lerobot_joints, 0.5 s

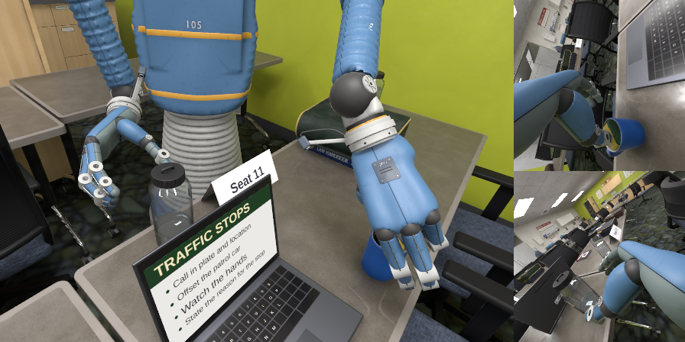R joints 109 -2 14 112 5 75 61, 750 -86 127, 64 64 -42, 71 -71 0, 120, tips 26 1 198, 37 147 200, 7 147 199, -22 149 194. L joints 97 21 44 50 -109 -41 37, 978 450 120, 5 53 -85, -100 9 0, 91, tips 27 -17 198, 42 -134 200, 12 -134 200, -18 -65 106. Torso joints 265. Camera 1342 104 559, -82 11 -57, 9 99 7
{"right_j1.pos": 108.6, "right_j2.pos": -2.2, "right_j3.pos": 14.1, "right_j4.pos": 112.3, "right_j5.pos": 5.4, "right_j6.pos": 74.8, "right_j7.pos": 61.4, "right_grip.pos": 78, "right_thumb_x.pos": 26.5, "right_thumb_y.pos": 1.4, "right_thumb_z.pos": 198.1, "right_index_x.pos": 37.2, "right_index_y.pos": 147.3, "right_index_z.pos": 199.8, "right_middle_x.pos": 6.7, "right_middle_y.pos": 147.4, "right_middle_z.pos": 199.1, "right_ring_x.pos": -21.7, "right_ring_y.pos": 148.6, "right_ring_z.pos": 193.8, "left_j1.pos": 97.0, "left_j2.pos": 21.0, "left_j3.pos": 44.4, "left_j4.pos": 50.2, "left_j5.pos": -109.5, "left_j6.pos": -41.5, "left_j7.pos": 37.4, "left_grip.pos": 59, "left_thumb_x.pos": 26.6, "left_thumb_y.pos": -16.7, "left_thumb_z.pos": 198.1, "left_index_x.pos": 42.2, "left_index_y.pos": -133.6, "left_index_z.pos": 200.0, "left_middle_x.pos": 11.6, "left_middle_y.pos": -133.7, "left_middle_z.pos": 199.8, "left_ring_x.pos": -18.3, "left_ring_y.pos": -64.9, "left_ring_z.pos": 106.3, "t1.pos": 265.0}

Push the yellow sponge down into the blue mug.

{"right_j1.pos": 108.5, "right_j2.pos": -2.2, "right_j3.pos": 14.1, "right_j4.pos": 112.3, "right_j5.pos": 5.4, "right_j6.pos": 74.9, "right_j7.pos": 61.4, "right_grip.pos": 78, "right_thumb_x.pos": 27.1, "right_thumb_y.pos": 0.8, "right_thumb_z.pos": 198.3, "right_index_x.pos": 37.2, "right_index_y.pos": 147.5, "right_index_z.pos": 199.8, "right_middle_x.pos": 6.8, "right_middle_y.pos": 147.6, "right_middle_z.pos": 199.1, "right_ring_x.pos": -21.7, "right_ring_y.pos": 148.8, "right_ring_z.pos": 193.8, "left_j1.pos": 106.9, "left_j2.pos": 25.6, "left_j3.pos": 44.1, "left_j4.pos": 62.9, "left_j5.pos": -110.3, "left_j6.pos": -46.9, "left_j7.pos": 39.3, "left_grip.pos": 65, "left_thumb_x.pos": 26.5, "left_thumb_y.pos": -12.0, "left_thumb_z.pos": 198.1, "left_index_x.pos": 42.1, "left_index_y.pos": -137.7, "left_index_z.pos": 199.9, "left_middle_x.pos": 11.5, "left_middle_y.pos": -137.9, "left_middle_z.pos": 199.7, "left_ring_x.pos": -18.3, "left_ring_y.pos": -64.9, "left_ring_z.pos": 106.4, "t1.pos": 266.3}
